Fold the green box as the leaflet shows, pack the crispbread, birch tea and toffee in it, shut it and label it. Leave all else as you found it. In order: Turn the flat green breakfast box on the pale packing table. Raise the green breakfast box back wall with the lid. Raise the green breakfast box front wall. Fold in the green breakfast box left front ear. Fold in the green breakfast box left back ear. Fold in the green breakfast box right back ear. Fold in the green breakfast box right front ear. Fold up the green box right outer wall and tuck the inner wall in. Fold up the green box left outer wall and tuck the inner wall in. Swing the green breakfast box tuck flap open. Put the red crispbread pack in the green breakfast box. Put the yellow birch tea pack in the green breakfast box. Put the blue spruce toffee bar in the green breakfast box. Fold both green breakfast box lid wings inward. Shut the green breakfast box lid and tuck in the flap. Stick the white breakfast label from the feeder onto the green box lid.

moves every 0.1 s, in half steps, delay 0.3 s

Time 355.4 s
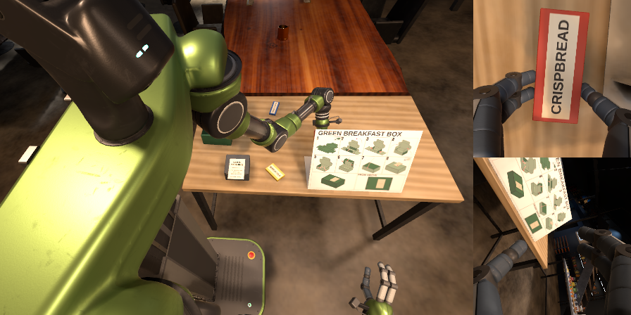C556 R594709277534504594524403495078t500452646i512547647m488547647e494684237 L596730440528594518483524404051t500541645i512474647m488473645e519669389

R533506471508532536500 L565376497515476480500
R533506471508532536500 L565378487513478480500
R534506469508532536500 L562380470510478477500
R534504469509532534500 L560382455508478479500
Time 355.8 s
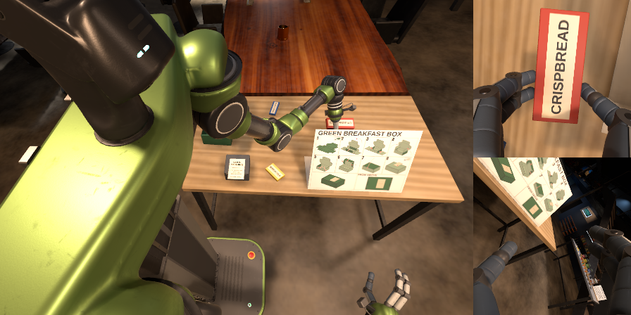C556 R599711273548508588540409487091t500446645i512554647m488554646e495683236 L606714443533589531496534406051t500541645i512474647m488473645e522668388

R532504469509530534500 L555390436504480478500
R532504469511530534500 L552398421499482480500
R532502469511530534500 L543414402497484481500
R532502469511532534500 L537428389492486485500
